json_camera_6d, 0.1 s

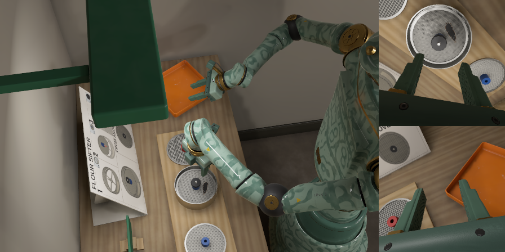R 15 -127 1718, -80 24 55, 12 -83 54, 48. L 30 135 1522, 1 55 83, 63 64 -44, 50. Base. Camera 1540, -1 -55 -84
{"right": {"position": [0.015, -0.127, 1.718], "rotation": [-0.588, -0.499, -0.637, 0.123, -0.833, 0.539], "gripper": 0.048}, "left": {"position": [0.030, 0.135, 1.522], "rotation": [0.777, -0.529, 0.340, 0.629, 0.644, -0.436], "gripper": 0.050}, "base": [0.000, 0.000, 0.000]}

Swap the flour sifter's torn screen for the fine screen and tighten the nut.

{"right": {"position": [0.015, -0.116, 1.734], "rotation": [-0.587, -0.500, -0.637, 0.124, -0.833, 0.539], "gripper": 0.048}, "left": {"position": [0.030, 0.146, 1.538], "rotation": [0.778, -0.529, 0.340, 0.628, 0.644, -0.436], "gripper": 0.050}, "base": [0.000, 0.000, 0.000]}
